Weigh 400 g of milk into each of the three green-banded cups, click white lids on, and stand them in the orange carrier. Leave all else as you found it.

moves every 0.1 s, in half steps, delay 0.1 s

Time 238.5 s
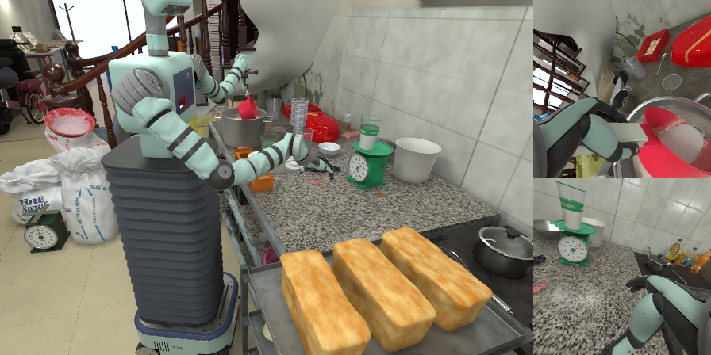C528 R551631504502589545599503490081t513478596i518601597m503601598e469599439 L470598712500600498499498400027t513482604i518443605m504442605e442587629

L449470501498500469500
L458468499499500473500
L468474498499500480500
L477480500500500485500
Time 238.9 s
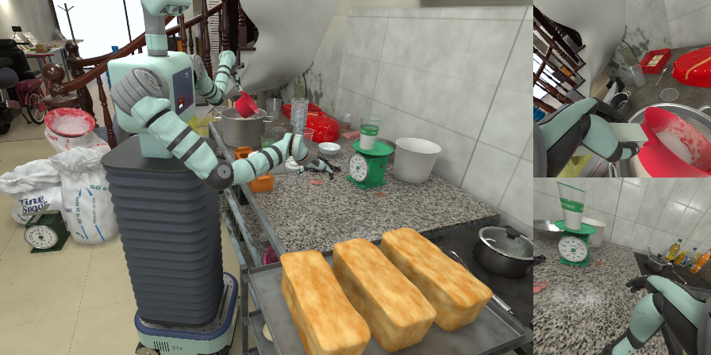C528 R550631504502589545599503490081t513478596i518601597m503601598e469599439 L460592713524597497498497400027t513482604i518443605m504442605e439588629

L485486498499498490500
L491492498
L493494498499500498500
hold
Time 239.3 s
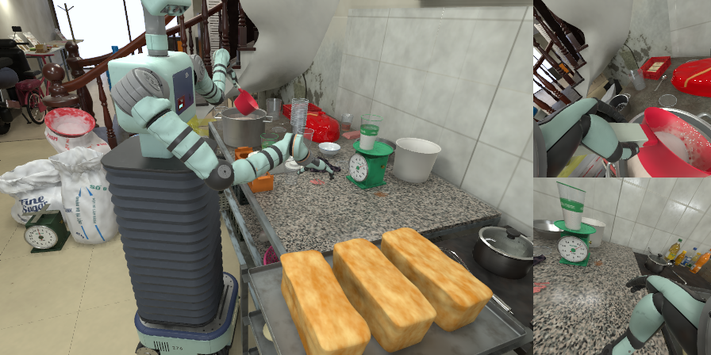C528 R550631504502589545599503490081t513478596i518601597m503601598e469599439 L457590713531595497499497400027t513482604i518443605m504442605e438588630

hold
hold
hold
hold
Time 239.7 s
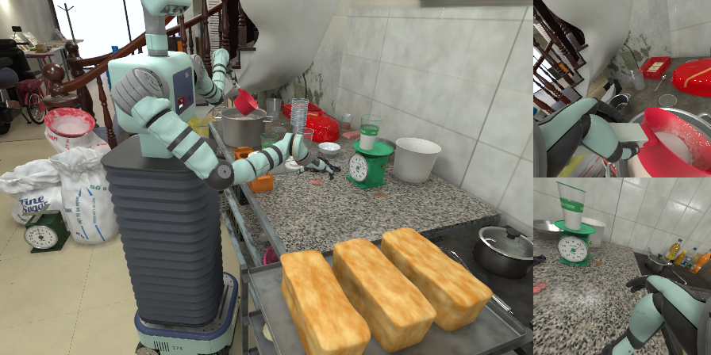C528 R550631504502589545599503490081t513478596i518601597m503601598e469599439 L457590713532595496498497400027t513482604i518443605m504442605e438588630

L499494498
hold
hold
hold
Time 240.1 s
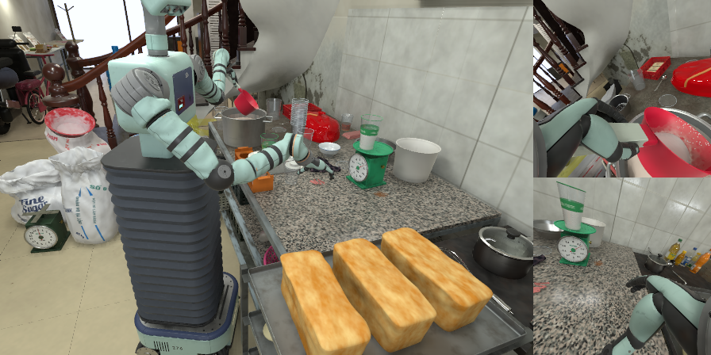C528 R550631504502589545599503490081t513478596i518601597m503601598e469599439 L457590713531595496498497400027t513482604i518443605m504442605e438588630

L495480497500500494500
L491462496501500489500
L495450491500502485500
L506444484500504485500
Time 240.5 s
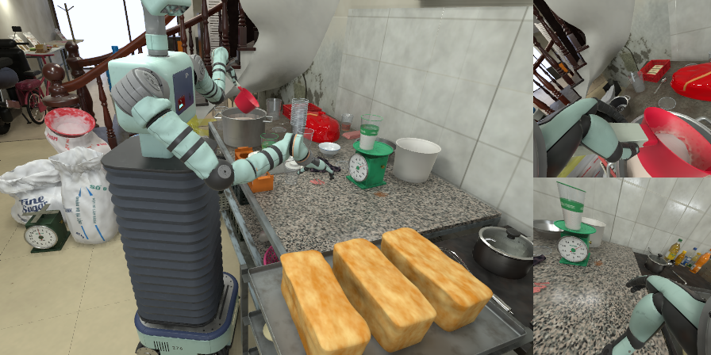C528 R550631504502589545599503490081t513478596i518601597m503601598e469599439 L456586713535594497498497400027t513482604i518443605m504442605e439586630

L530446471503508489500e525490500
L555454458506510490500
L574462451507512494500
L581466447507514496500t503481495i499512497
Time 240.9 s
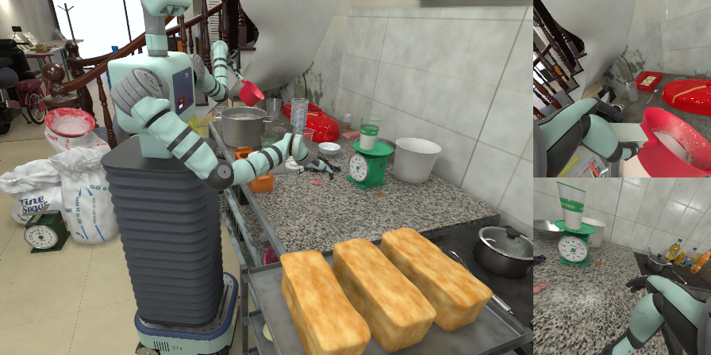C528 R550631504502589545599503490081t513478596i518601597m503601598e469599439 L464576707543590497493500400027t513482604i518443605m504442605e445584630

L585470444507516496500
L585470444507516496500
L585470444507514496500
L585470444507514496500
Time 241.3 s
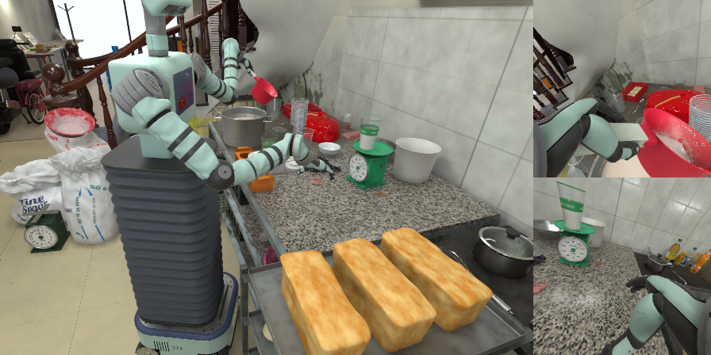C528 R551631504502589545599503490081t513478596i518601597m503601598e469599439 L483570696544590498482507402027t513482605i517443605m504442605e456585624

L585470444507514496500e532500479
L585472444507514496500
L583472445507516496500
L582474443507516496500
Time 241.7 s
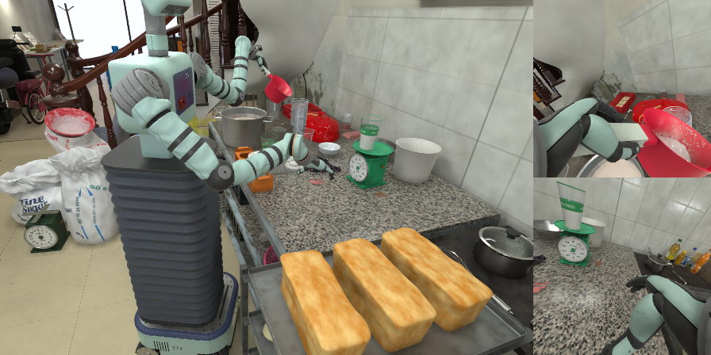C528 R550631504502589545599503490081t513478596i518601597m503601598e469599439 L503564684545589499473513405027t514482605i517443605m504442605e464586619

L582476441507514496500
L582478441507514496500
L581478439507514496500
L581480437507516496500
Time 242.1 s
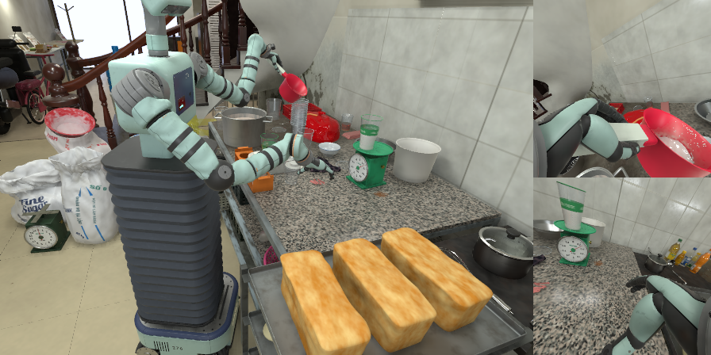C528 R550631504502589545599503490081t513478596i518601597m503601598e469599439 L522560672546589499463519409027t514482605i517443605m504442605e471585614

L581482437507516496500e517494485
L579482438507514494500
L578484436507514494500
L578486436509514495500
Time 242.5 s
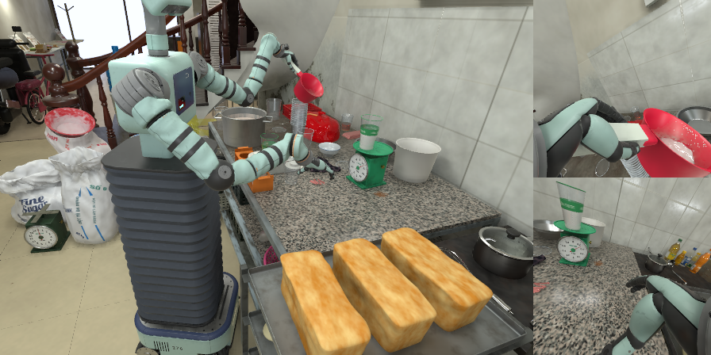C528 R550631504502589545599503490081t513478596i518601597m503601598e469599439 L541556658548588499453524415027t514482605i517443605m504442605e476583610

L578488434509514495500
L577488432507516496500
L577490432507516496500
L577492432509514495500t500481495
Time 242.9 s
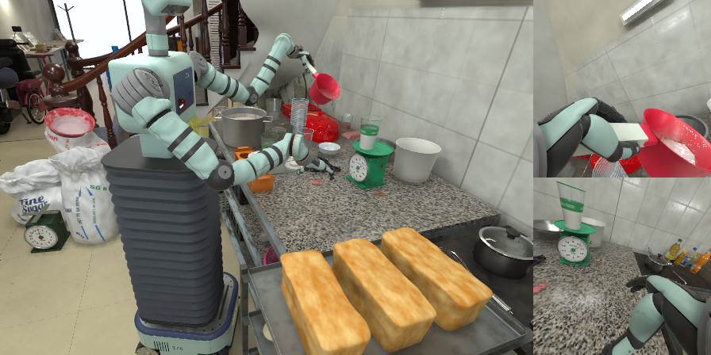C528 R550631504502589545599503490081t513478596i518601597m503601598e469599439 L559555644549587499445530422027t514482605i517443605m504442605e482580605

L575492432509514495500
L575492432507514494500
L577492432507514494500
L577492430507516496500
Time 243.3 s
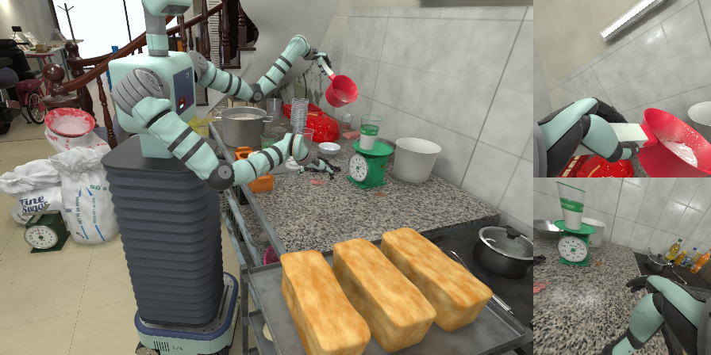C528 R550631504502589545599503490081t513478596i518601597m503601598e469599439 L577554630551586499438536431027t513482605i517443605m504442605e488575600

L573492433507514496500
L568494438507514496500
L553500451507510496500
L534504464507506496500
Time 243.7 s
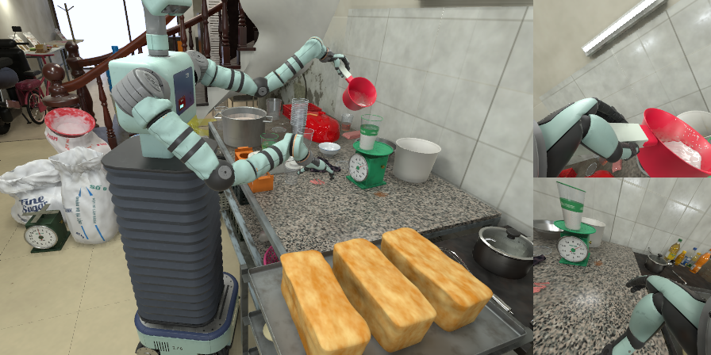C528 R551631504502589545599503490081t513478596i518601597m503601598e469599439 L595553615552586499431541440027t513482604i517443605m504442605e494567594

L518496466515504500500
L507484463524502504500
L504480460528500505500
L504482460526500505500
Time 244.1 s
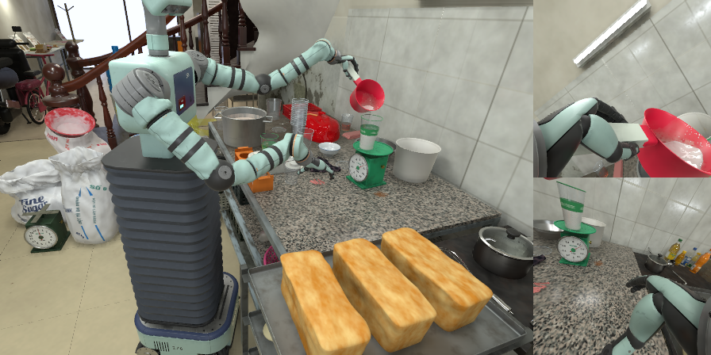C528 R550631504502589545599503490081t513478596i518601597m503601598e469599439 L601553608551586507428546448027t513482604i517443605m504442605e497563589

L504482462524500504500
L503482466521500503500
L503482466522500505500
L503484466522500505500
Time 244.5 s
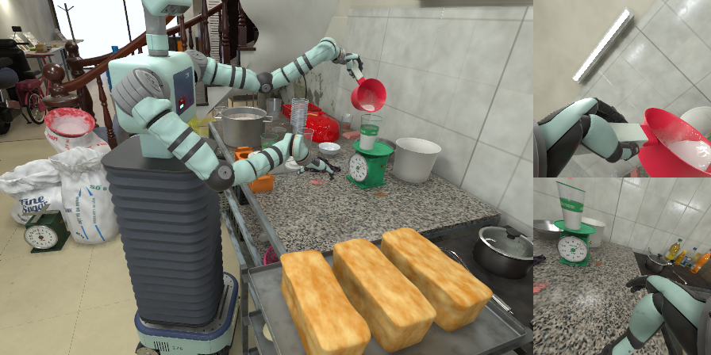C528 R550631504502589545599503490081t513478596i518601597m503601598e469599439 L603550600547585524427553457027t512482604i517443605m504442605e499561585

L503484464522500505500
L503488464522500505500
L503488464522500505500
L503490466521500503500t503481495m499507497
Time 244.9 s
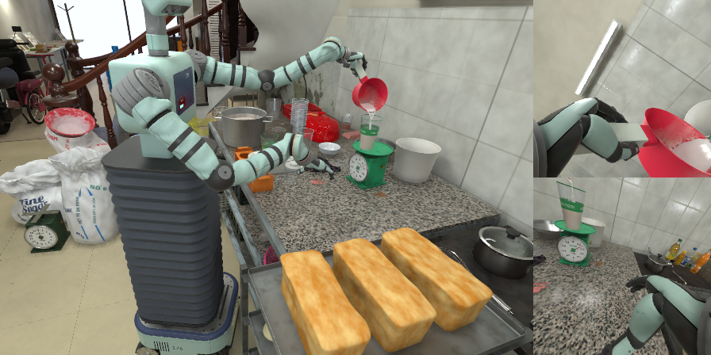C528 R550631504502589545599503490081t513478596i518601597m503601598e469599439 L604548593543582538424556466027t512482604i517443605m504442605e501557580

L500492477513502501500
hold
L496496499500500500500
hold
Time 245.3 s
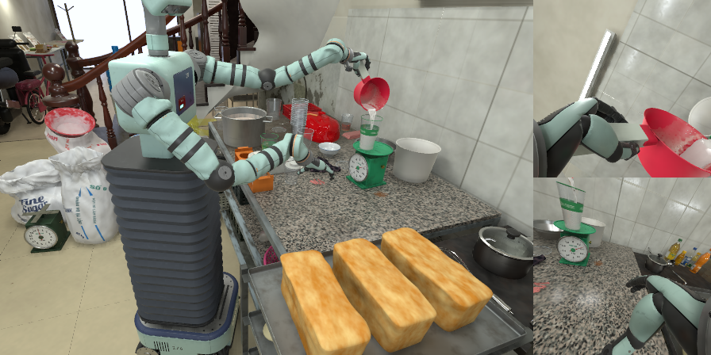C528 R550631504502589545599503490081t513478596i518601597m503601598e469599439 L605547589542578546423557472026t513482605i517443606m503442605e502556577

hold
hold
hold
hold
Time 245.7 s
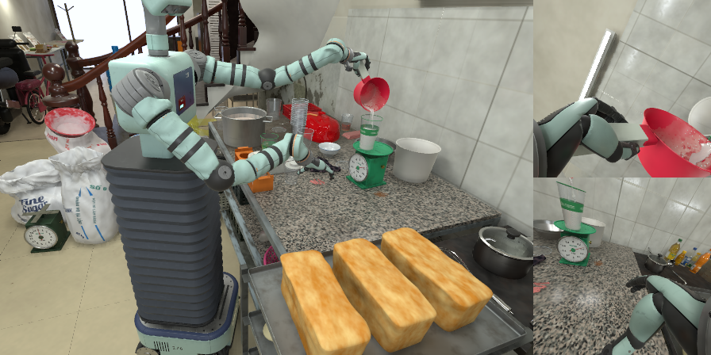C528 R550631504502589545599503490081t513478596i518601597m503601598e469599439 L605547589542579546423557472026t513482605i517443606m503443605e502556577

L494496500
Lt501481495i500513496m501506498
hold
hold
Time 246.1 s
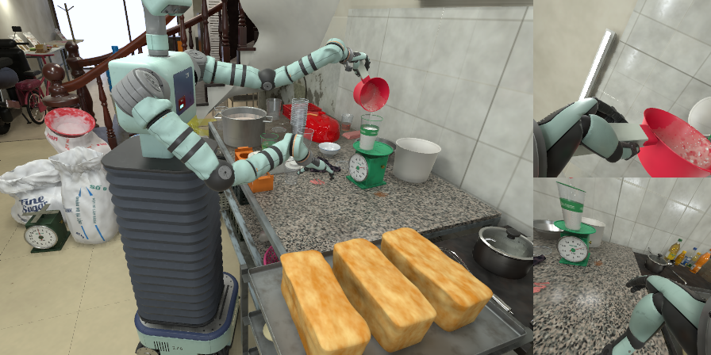C528 R550631504502589545599503490081t513478596i518601597m503601598e469599439 L605547589542579546423557472026t513482605i517443605m503442605e502556577

hold
hold
hold
hold
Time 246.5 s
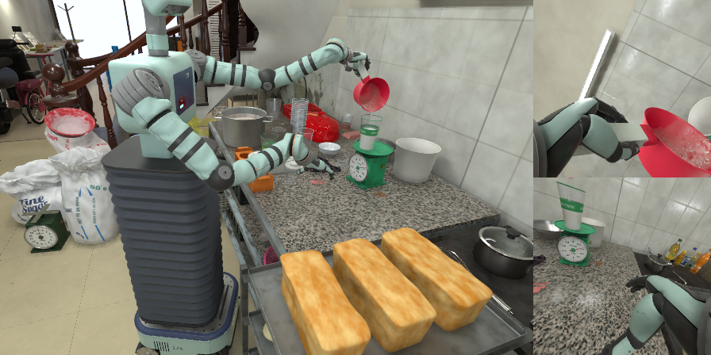C528 R550631504502589545599503490081t513478596i518601597m503601598e469599439 L605547589542579546423557472026t513482604i518443605m503442605e502556577

hold
hold
L492504523487500497500
L487504543474500495500e492510533
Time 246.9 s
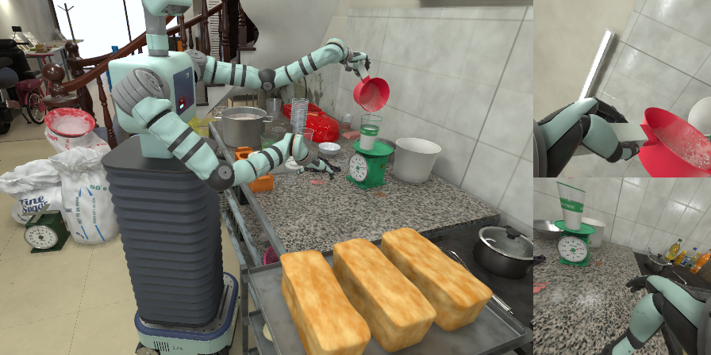C528 R550631504502589545599503490081t513478596i518601597m503601598e469599439 L605547589542579546423557472026t513482604i518443605m503442605e502556577

L485476535481498497500e498488525
L483448521492498500500e504470507
L468446529494494502500
L452460544494488502500
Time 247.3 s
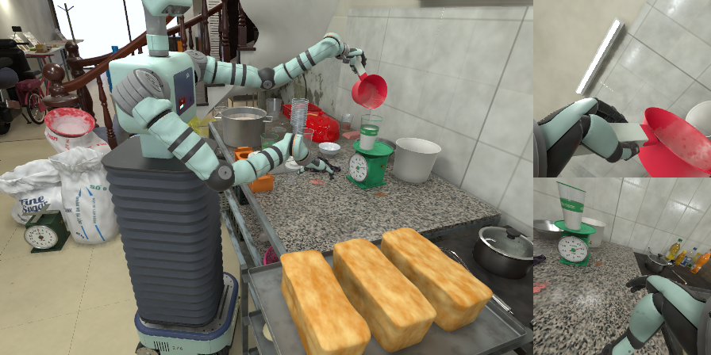C528 R550631504502589545599503490081t513478596i518601597m503601598e469599439 L603543596543583535424554464026t513482604i518443605m503442605e501555582

L436488565492484502500
L424506580491480505500
L418516588489478505500
L418518588489478505500
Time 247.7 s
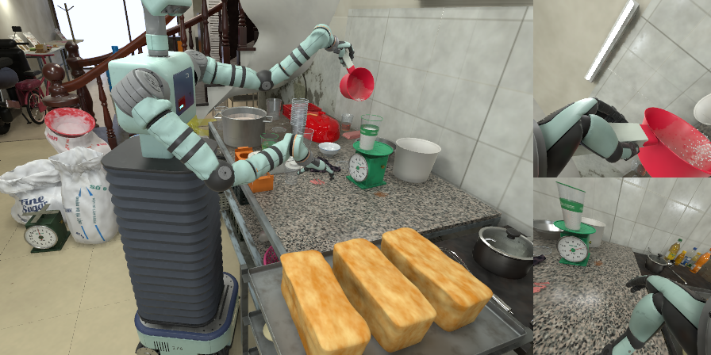C528 R550631504502589545599503490081t513478596i518601597m503601598e469599439 L590540610538586534428550452026t513482604i518443605m503442605e498560588

L417516586489478507500
L417516584489478507500
L416516582491478506500e476526533
L416516582491478505500e476522535
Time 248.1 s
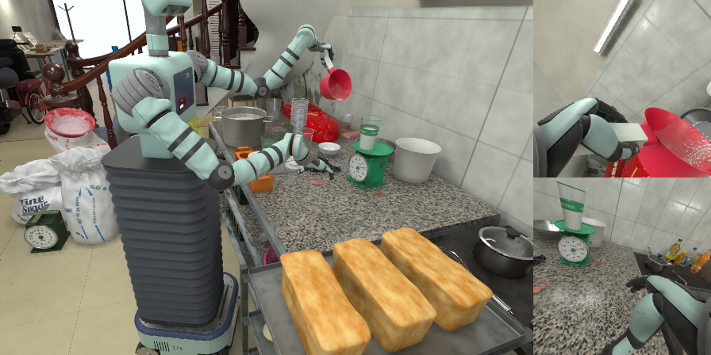C528 R550631504502589545599503490081t513478596i518601597m503601598e469599439 L572545629530590531435543437026t513482604i518443605m503442605e493569595

L416518582489478505500e477518529
L414520581489480507500e478516527
L413518579489480507500e476514527
L413520579489478507500
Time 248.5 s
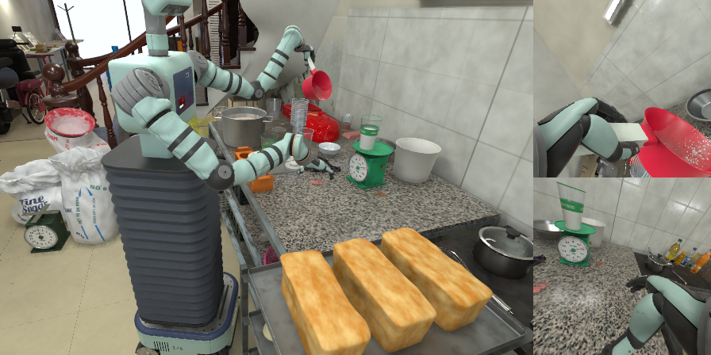C528 R550631504502589545599503490081t513478596i518601597m503601598e469599439 L553550648522594527444535425026t513482604i518443605m503442605e487574602

L411520578489478507500
L410524574489478507500
L410524574491478505500
L407524572491480505500
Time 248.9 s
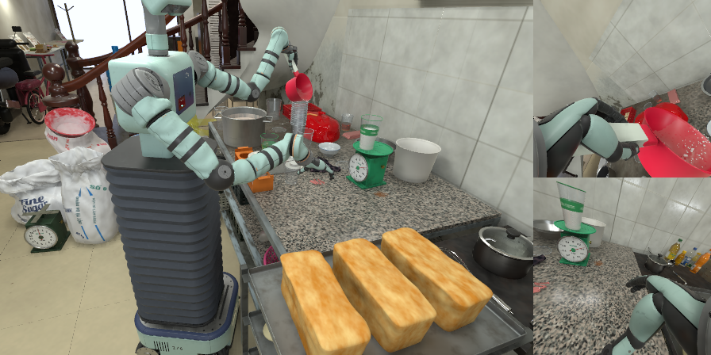C528 R550631504502589545599503490081t513478596i518601597m503601598e469599439 L534555665514597522455526414026t513482604i518443605m503442605e482577607

L405524571489480507500e467506538
L407524570489478507500e463504539
L406524568489478505500e464502536
L404524567491480505500
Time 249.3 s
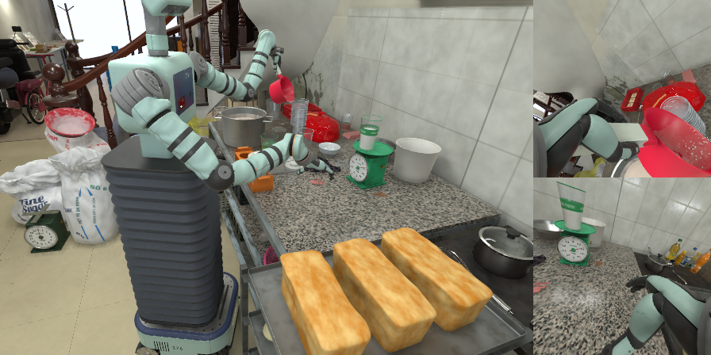C528 R550631504502589545599503490081t513478596i518601597m503601598e469599439 L514562681508599515468517407026t513482604i518443605m503442605e475579615

L404528567491480505500
L405526565489480505500
L405526565489480507500
L409530563491480506500
